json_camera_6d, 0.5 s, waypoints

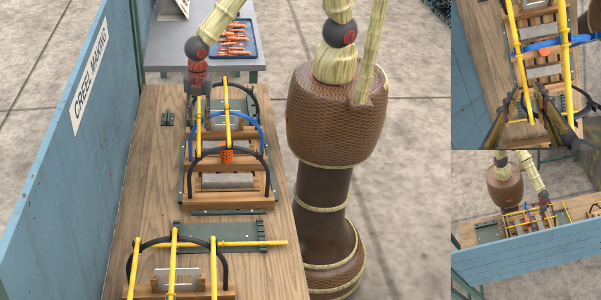R -93 -107 1773, -1 79 61, 100 7 -7, 37. Base. Camera 1324, 1 -79 -61
{"arm": {"position": [-0.093, -0.107, 1.773], "rotation": [0.099, -0.611, 0.785, 0.995, 0.066, -0.074], "gripper": 0.037}, "base": [0.000, 0.000, 0.000]}

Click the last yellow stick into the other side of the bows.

{"arm": {"position": [-0.080, 0.017, 1.627], "rotation": [0.572, -0.500, 0.651, 0.821, 0.352, -0.451], "gripper": 0.037}, "base": [0.000, 0.000, 0.000]}
